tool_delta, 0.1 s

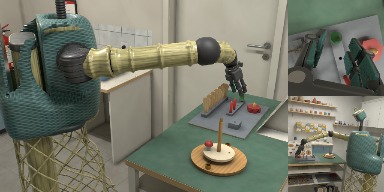R 524 698 1737, 37 91 18, 43 0 -90, 47. Base. Camera 1667, -1 39 92, 100 2 0

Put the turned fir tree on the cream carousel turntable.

R501500510 B500500500
